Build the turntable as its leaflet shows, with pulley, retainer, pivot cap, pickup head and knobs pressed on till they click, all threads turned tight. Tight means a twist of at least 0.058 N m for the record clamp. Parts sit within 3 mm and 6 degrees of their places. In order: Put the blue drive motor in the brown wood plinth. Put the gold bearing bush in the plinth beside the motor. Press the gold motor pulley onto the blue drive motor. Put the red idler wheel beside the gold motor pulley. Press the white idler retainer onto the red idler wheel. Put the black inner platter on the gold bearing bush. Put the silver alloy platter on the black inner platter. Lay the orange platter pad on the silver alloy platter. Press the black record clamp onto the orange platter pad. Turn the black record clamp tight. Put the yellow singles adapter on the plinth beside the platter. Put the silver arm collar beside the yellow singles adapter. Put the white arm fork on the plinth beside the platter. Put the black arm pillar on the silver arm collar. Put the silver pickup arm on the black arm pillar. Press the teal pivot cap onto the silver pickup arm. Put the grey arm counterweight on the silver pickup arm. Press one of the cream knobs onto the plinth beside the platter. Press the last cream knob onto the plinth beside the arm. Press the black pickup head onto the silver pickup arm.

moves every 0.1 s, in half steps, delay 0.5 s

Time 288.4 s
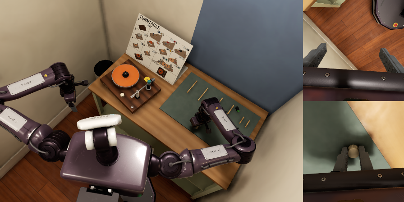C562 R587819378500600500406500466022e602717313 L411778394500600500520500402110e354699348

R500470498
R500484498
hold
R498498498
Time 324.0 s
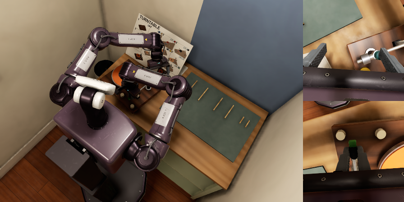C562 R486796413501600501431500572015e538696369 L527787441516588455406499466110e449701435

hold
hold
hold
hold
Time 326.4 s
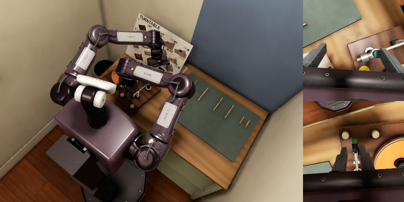C562 R483778408500600500431500572025e539687365 L526782442516588456406500466110e447698435

R499496494 L473458518
L487480507
hold
hold
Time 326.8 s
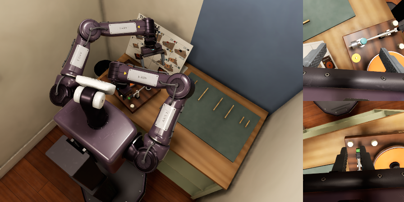C562 R475768397500600501431500572025e536677360 L516765449517588456406501465110e440688434

hold
hold
hold
R499500496
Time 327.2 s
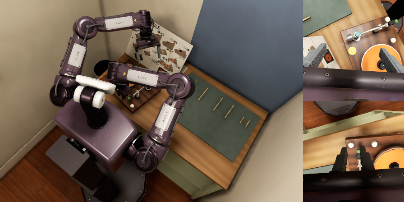C562 R475767397500600500431500572025e536675359 L511758453517588456406500465110e437682432

hold
hold
L499498494
hold
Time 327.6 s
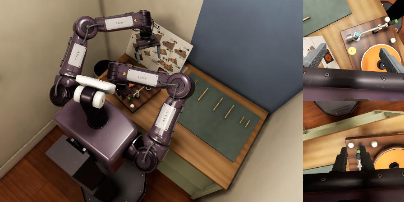C562 R475767397500600500431500572025e536675359 L511758453517588456406500465110e437682432

hold
hold
hold
hold
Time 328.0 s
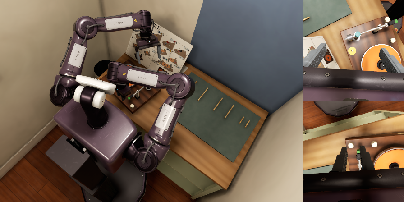C562 R475767397500600500431500572025e536675359 L511758453517588456406500465110e437682432

hold
hold
hold
hold
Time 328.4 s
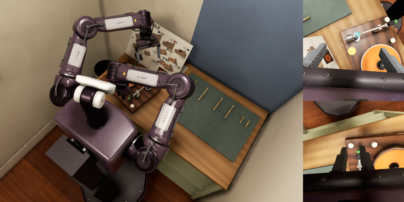C562 R475767397500600500431500572025e536675359 L511758453517588456406500465110e437682432

hold
hold
hold
hold
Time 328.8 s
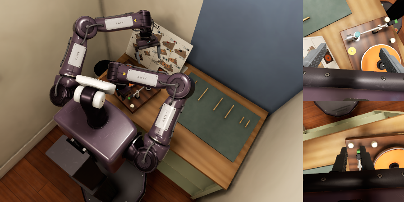C562 R475767397500600500431500572025e536675359 L511758453517588456406500465110e437682432

hold
hold
hold
hold
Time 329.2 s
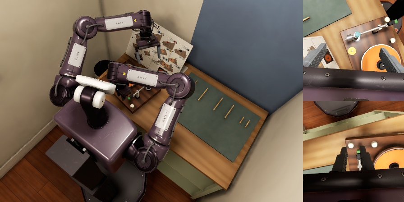C562 R475767397500600500431500572025e536675359 L511758453517588456406500465110e437682432

hold
hold
hold
hold
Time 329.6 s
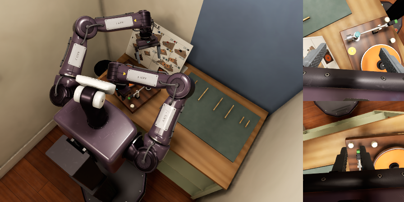C562 R475767397500600500431500572025e536675359 L511758453517588456406500465110e437682432

hold
hold
hold
hold
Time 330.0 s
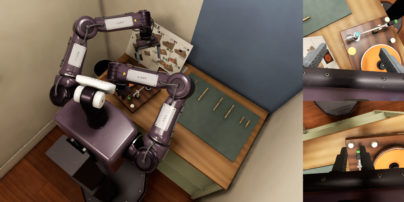C562 R475767397500600500431500572025e536675359 L511758453517588456406500465110e437682432

done
